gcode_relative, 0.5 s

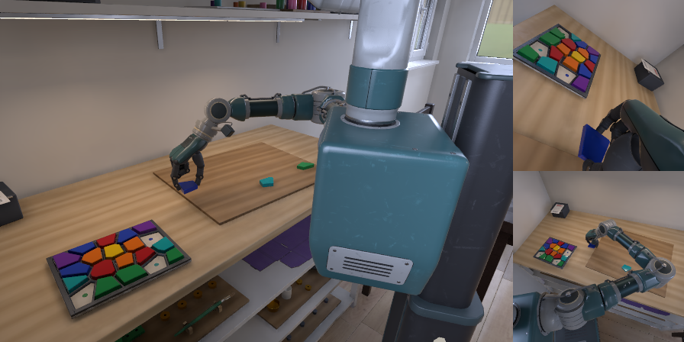R 488 -273 70, 0 0 -100, 68 73 0, 25, tips 15 19 124, 15 73 125, 7 45 63, -10 42 57, -22 41 51. Base. Camera 87 480 503, 23 -88 -42, -96 -27 2

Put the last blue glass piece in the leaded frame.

G91 G1 X5.1 Y112.8 Z-3.8 A0.2 B-0.2 C5.4 S9.4
